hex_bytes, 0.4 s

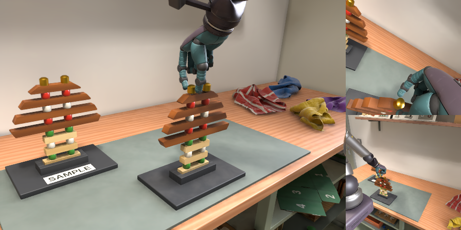R 48 147 611, 0 100 -1, -42 1 91, 10, tips 9 30 124, 22 65 125, 7 45 71, -10 41 63, -22 41 57. Base. Camera 394, 1 33 94, 100 -4 0

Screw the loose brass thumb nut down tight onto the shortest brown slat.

800800800800800800FED8328867F67ED77B7EF800800800800800800800800800800800800
